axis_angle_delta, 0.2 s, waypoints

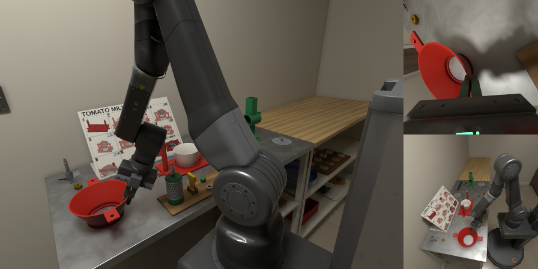R 438 96 54, 30 35 -89, -57 -68 -46, 4. Base. Camera -125 323 475, 65 -67 -36, -73 -69 -4

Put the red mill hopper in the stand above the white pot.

position: 0.0 -0.2 1.3; rotation: -0.90 -0.35 0.26 0.2; gripper: 0.0
base: 0.0 0.1 0.0
